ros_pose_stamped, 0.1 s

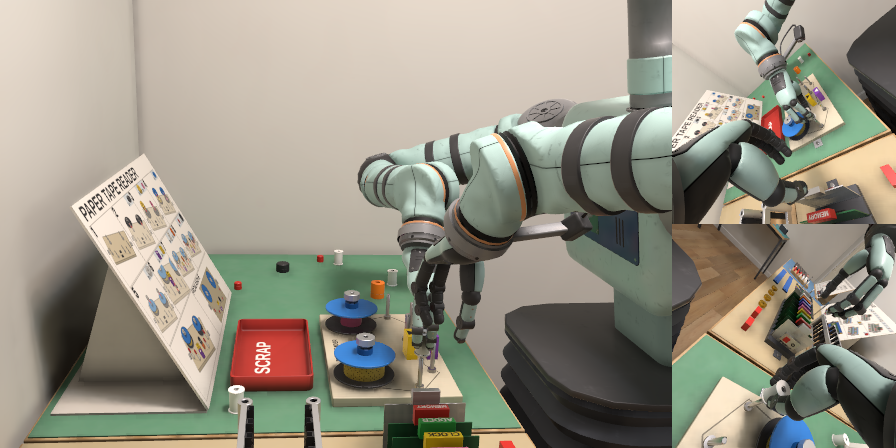R 339 20 88, 0 1 -100, 25 97 1, 9, tips 12 29 104, 21 50 106, 5 51 105. L 352 172 172, 0 0 -100, -35 94 0, 33, tips 13 -17 104, 18 -62 105, 3 -62 105. Base. Camera 530 802 438, -9 -97 -25, -100 8 3
right_pose: {position: {x: 0.3392, y: 0.0202, z: 0.0885}, orientation: {x: 0.127, y: 0.992, z: 0.003, w: 0.001}}
right_gripper: {position: 0.0090}
right_thumb: {thumb_x: 0.0120, thumb_y: 0.0289, thumb_z: 0.1045}
right_index: {index_x: 0.0212, index_y: 0.0498, index_z: 0.1058}
right_middle: {middle_x: 0.0046, middle_y: 0.0512, middle_z: 0.1048}
left_pose: {position: {x: 0.3524, y: 0.1719, z: 0.1721}, orientation: {x: -0.176, y: 0.984, z: -0.001, w: 0.002}}
left_gripper: {position: 0.0330}
left_thumb: {thumb_x: 0.0131, thumb_y: -0.0167, thumb_z: 0.1043}
left_index: {index_x: 0.0180, index_y: -0.0623, index_z: 0.1053}
left_middle: {middle_x: 0.0032, middle_y: -0.0625, middle_z: 0.1053}
base: {forward: 0.0000, left: 0.0000, turn_left: 0.000}

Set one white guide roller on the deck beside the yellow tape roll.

right_pose: {position: {x: 0.3398, y: 0.0187, z: 0.0881}, orientation: {x: 0.127, y: 0.992, z: 0.003, w: 0.001}}
right_gripper: {position: 0.0000}
right_thumb: {thumb_x: 0.0139, thumb_y: 0.0396, thumb_z: 0.1013}
right_index: {index_x: 0.0190, index_y: 0.0427, index_z: 0.1036}
right_middle: {middle_x: 0.0047, middle_y: 0.0472, middle_z: 0.1032}
left_pose: {position: {x: 0.3522, y: 0.1718, z: 0.1722}, orientation: {x: -0.176, y: 0.984, z: -0.001, w: 0.002}}
left_thumb: {thumb_x: 0.0132, thumb_y: -0.0166, thumb_z: 0.1043}
left_index: {index_x: 0.0180, index_y: -0.0624, index_z: 0.1052}
left_middle: {middle_x: 0.0033, middle_y: -0.0626, middle_z: 0.1053}
base: {forward: 0.0000, left: -0.0002, turn_left: 0.000}
